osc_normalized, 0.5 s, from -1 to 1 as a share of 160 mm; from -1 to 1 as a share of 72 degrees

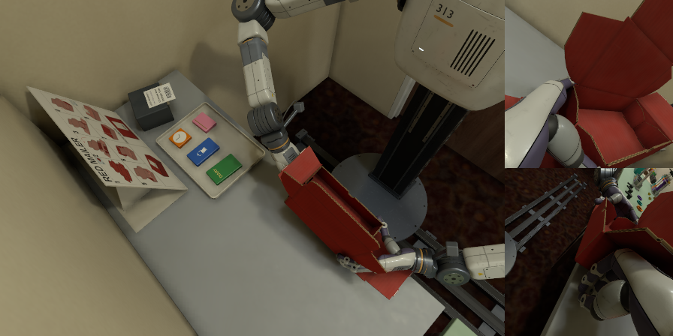R 427 -131 859, 0 -1 -100, 1 100 -1, 0, tips 17 40 123, 23 52 124, 5 35 118, -10 42 60, -22 40 54. L 438 100 869, -3 -100 -10, -100 3 -4, 96, tips 15 26 115, 20 -126 111, 5 -119 118, -12 -119 114, -28 -111 98. Base. Camera 760 143 1725, -27 -39 -88, -74 67 -8

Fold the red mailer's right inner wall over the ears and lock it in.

[-0.004, -0.002, -0.001, 0.059, 0.000, 0.003, 1.00, -0.005, 0.008, 0.002, 0.001, -0.006, 0.000, 0.000, 0.000, 0.000, 0.001, 0.003, 0.010, 0.000, 0.000, 0.000, 0.000, 0.000, 0.000, 0.000, 0.000, 0.000, -1.00, 0.000, 0.000, 0.000, 0.000, 0.000, 0.000, 0.000, 0.000, 0.000, 0.000, 0.000, 0.000, 0.000, 0.000, 0.000, 0.000, 0.000, 0.000]
